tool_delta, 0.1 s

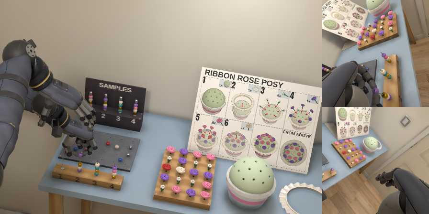R -150 800 1088, 0 100 0, 98 0 17, 96, tips 15 -12 123, 21 106 124, 4 106 125, -13 107 122, -28 104 102. L -131 1074 1289, 0 100 0, -95 0 -32, 3, tips 17 -33 106, 18 -58 108, 7 -44 69, -10 -41 61, -21 -40 55. Camera 1162, 6 56 83, 99 -11 0

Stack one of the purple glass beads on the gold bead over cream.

R500500500 L499500507500500500498t500497499i500503499m500500500r500500501l501500501
